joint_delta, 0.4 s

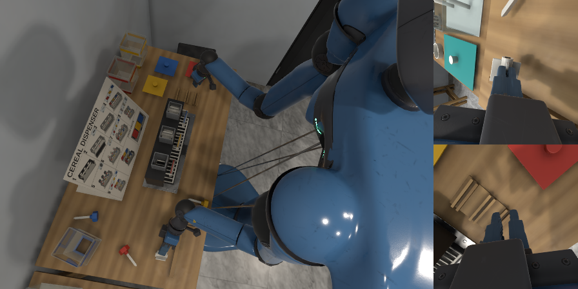R joints 24 4 82 0 -76 -1, 462 -382 90, 16 -7 -98, -39 -92 0, 14. L joints -2 -25 92 -47 -74 28, 250 364 68, 4 70 -72, 18 -71 -68, 2. Torso joints 805. Base. Camera 249 336 1179, -1 -39 -92, -90 -40 18

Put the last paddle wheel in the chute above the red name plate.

L373526644643342491498
